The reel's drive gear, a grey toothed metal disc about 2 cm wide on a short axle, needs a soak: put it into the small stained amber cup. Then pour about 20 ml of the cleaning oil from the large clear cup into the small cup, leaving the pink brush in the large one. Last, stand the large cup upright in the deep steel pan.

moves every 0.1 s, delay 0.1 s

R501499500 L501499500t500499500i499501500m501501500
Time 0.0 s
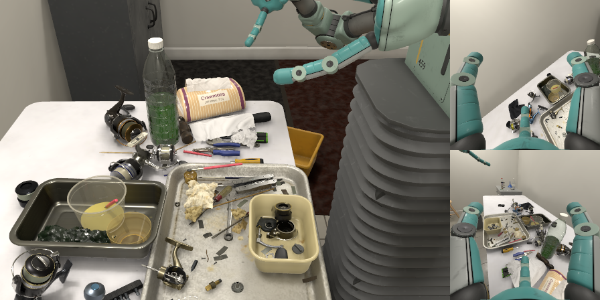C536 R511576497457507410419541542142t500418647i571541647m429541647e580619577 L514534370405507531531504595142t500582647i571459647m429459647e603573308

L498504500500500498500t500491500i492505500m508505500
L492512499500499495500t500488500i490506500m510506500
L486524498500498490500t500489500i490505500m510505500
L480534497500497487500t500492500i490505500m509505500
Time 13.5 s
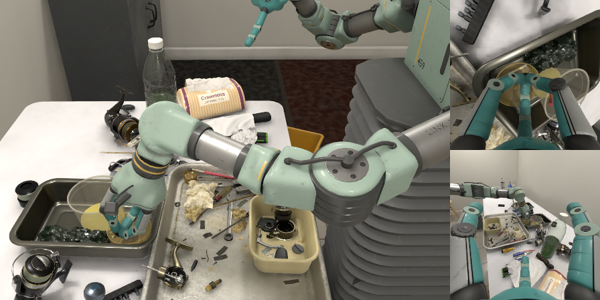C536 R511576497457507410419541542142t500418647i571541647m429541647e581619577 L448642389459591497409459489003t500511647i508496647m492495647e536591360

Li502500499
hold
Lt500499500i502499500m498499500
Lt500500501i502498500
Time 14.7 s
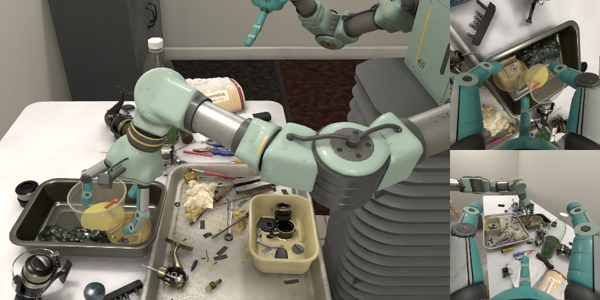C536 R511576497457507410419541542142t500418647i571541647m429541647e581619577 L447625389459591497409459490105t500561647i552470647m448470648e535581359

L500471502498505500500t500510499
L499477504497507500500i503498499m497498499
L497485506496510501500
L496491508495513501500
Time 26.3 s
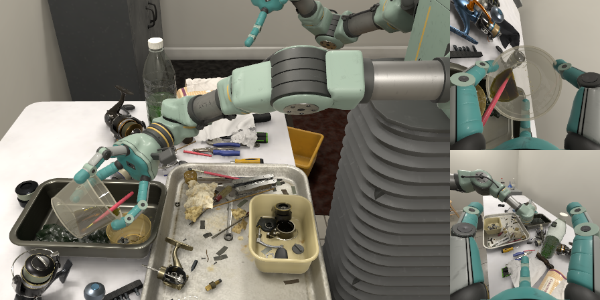C536 R511576498457507410419541542142t500418647i571541647m429541647e581619577 L439619384443518420496402481100t500560647i549471646m449472647e525572399

L503498499498500503500
L503498500498500503500
L503498500499500504500
L503498500499500504500
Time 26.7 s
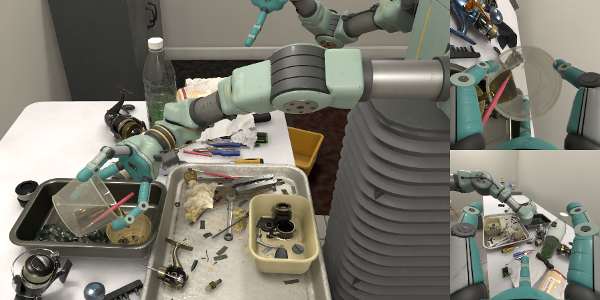C536 R511576498457507410419541542142t500418647i571541647m429541647e581619577 L440619384442514420500401483100t500560647i549471646m449472647e525572401

L503498499498500504500
L503498500498500503500
L502498500499499503500
L501497500i488507500m515506499
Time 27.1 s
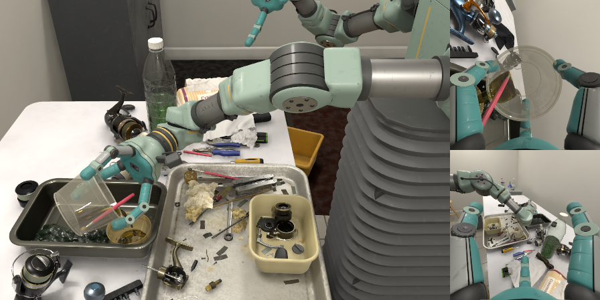C536 R511576498457507410419541542142t500418647i571541647m429541647e581619577 L440619384442510419504401485100t500560647i549471646m449472647e525572402

L500498500500499502500
hold
hold
L502498499
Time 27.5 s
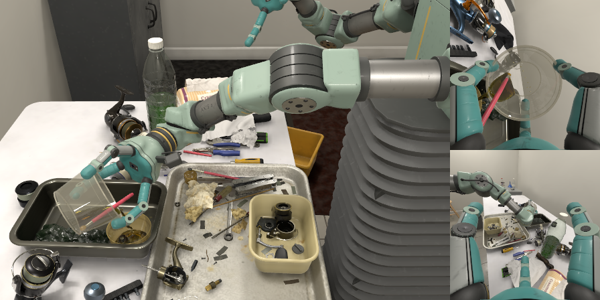C536 R511576498457507410419541542142t500418647i571541647m429541647e581619577 L440618384442509419506401485100t500560647i550472646m450472647e525573403

hold
hold
hold
hold
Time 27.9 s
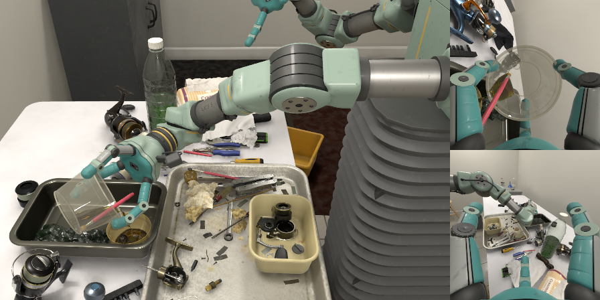C536 R511576498457507410419541542142t500418647i571541647m429541647e581619577 L440618384442509419506401485100t500560647i550472646m450472647e525573403

hold
hold
L502498498501501497500
L501498497503501493500
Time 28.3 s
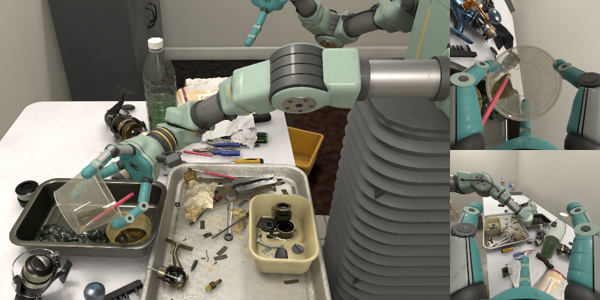C536 R511576498457507410419541542142t500418647i571541647m429541647e581619577 L440618384442509419506401485100t500560647i550472646m450472647e525573403

L499497495505500488500
L497497495508500484500
L495496495509502482500
L495496497510505481500
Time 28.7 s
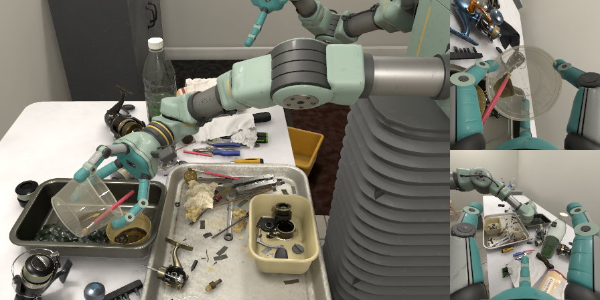C536 R511576498457507410419541542142t500418647i571541647m429541647e581619577 L439618383445525421489403477100t500560647i550472646m450472647e525568399

L496496500509509481500
L497496503507512482500
L498496505506516485500
L499496507504518488500
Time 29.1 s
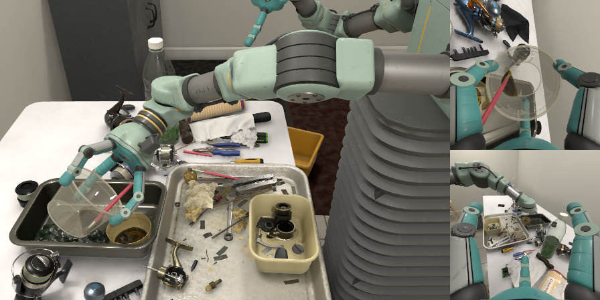C536 R511576498457507410419541542142t500418647i571541647m429541647e581619577 L437618384443544431465411472100t500560647i550472646m450472647e526562391

L499497508504520489500
L500497509503520490500
L500497509502520490500
L500497509501521490500
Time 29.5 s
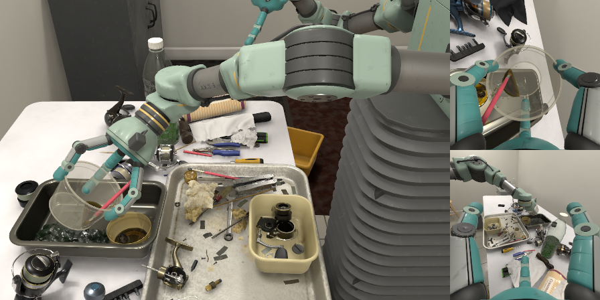C536 R511576498457507410419541542142t500418647i571541647m429541647e581619577 L437618388435553445450416478100t500560647i550472646m450472647e528558384

L500498508500521489500
L500498508500521489500e505495483
L500498508500520490500e505496485
L500498508499520490500e504497488
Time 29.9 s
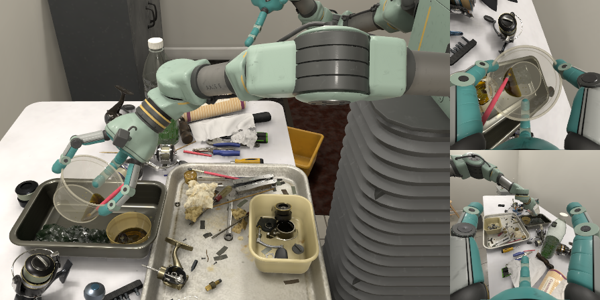C536 R511576497457507410419541542142t500418647i571541647m429541647e581619577 L436618391431562462436424493100t500560647i550472646m450472647e530555376

L500499507498520490500
L499499507497521490500
L500499507497521490500
L500499507497520490500
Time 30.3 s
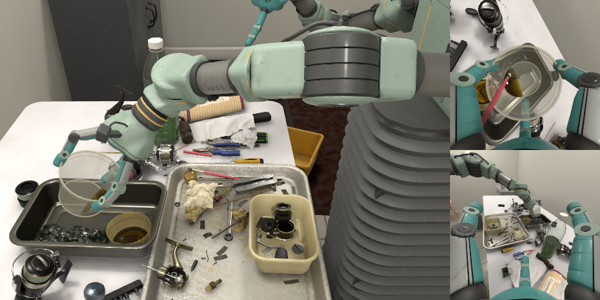C536 R511576498457507410419541542142t500418647i571541647m429541647e581619577 L435618395432570477427432512100t500560647i550472646m450472647e531554371

L500500507496520491500
L500500507495520491500
L500501507494521491500
L500500507494521492500
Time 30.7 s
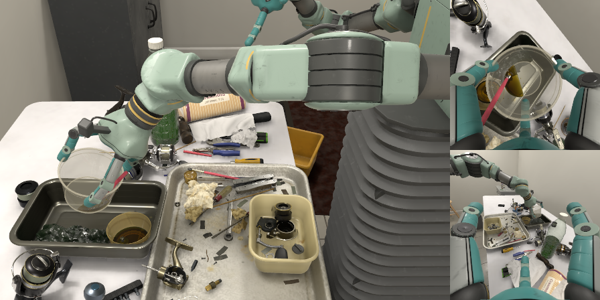C536 R511576497457507410419541542142t500418647i571541647m429541647e581619577 L435619398436576489425442533100t500560647i550472646m450472647e532554370

L500502507493521492500
L500502507493520493500
L499504507492520493500
L499505506492520494500
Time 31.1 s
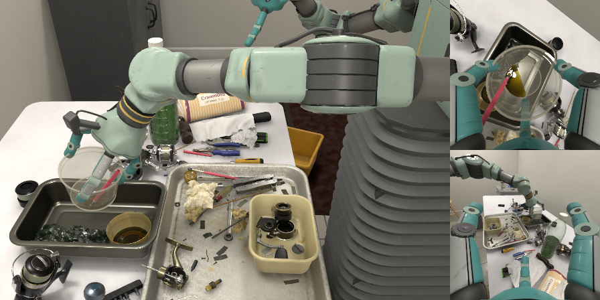C536 R511576497457507410419541542142t500418647i571541647m429541647e581619577 L435620401442582498431453555100t500560647i550472646m450472647e531556371

L499508506491521494500
L499509506491521495500
L500511506491520495500
L500513505492518496500
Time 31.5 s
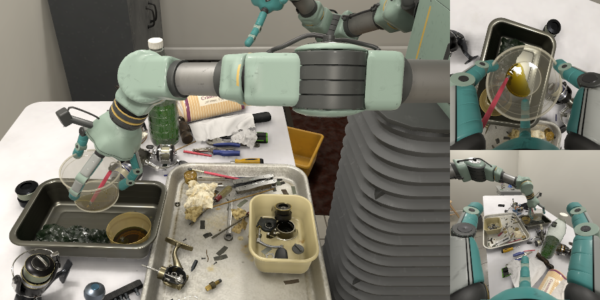C536 R511576497457507410419541542142t500418647i571541647m429541647e581619577 L434624404449586503446466577100t500560647i550472646m450472647e529561376

L500518504494514497500
L501525503496509498500
L501529501498505499500
L502529500499502500500
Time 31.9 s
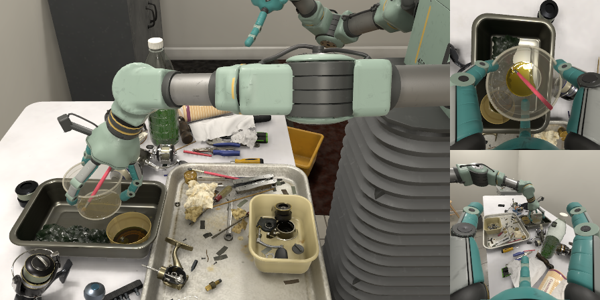C536 R511576498457507410419541542142t500418647i571541647m429541647e581619577 L433631405453588504456472585100t500560647i550472646m450472647e528565379

L502524499
L502518499
L502510499
hold
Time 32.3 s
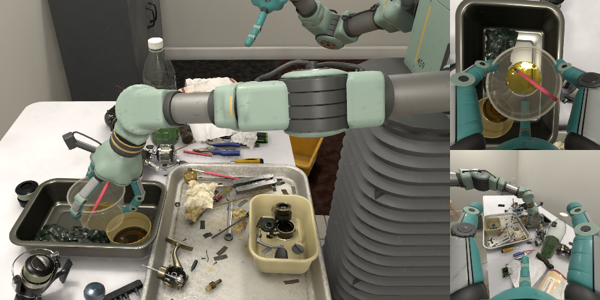C536 R511576497457507410419541542142t500418647i571541647m429541647e581619577 L433640405453588504457472586100t500560647i550472646m450472647e527571380

hold
hold
hold
hold
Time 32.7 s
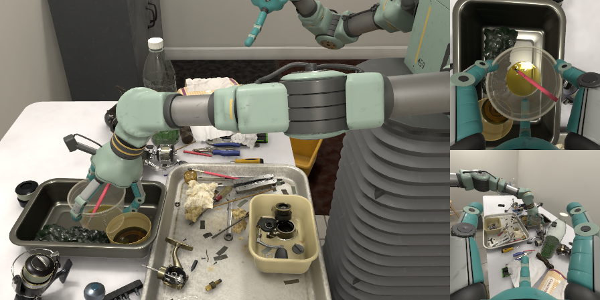C536 R511576498457507410419541542142t500418647i571541647m429541647e581619577 L433640405452588504457472586100t500560647i550472646m450472647e527572380

L503498499
hold
hold
hold
